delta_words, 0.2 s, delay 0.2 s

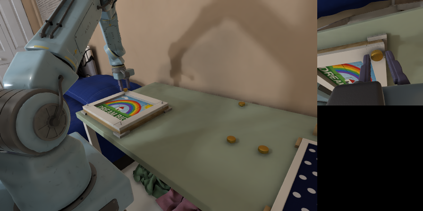R -215 285 859, 0 100 0, 70 0 71, 31. Base. Camera 341, -4 42 91, 100 10 0

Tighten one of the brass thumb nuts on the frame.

R right 11 near 4 ccw 50
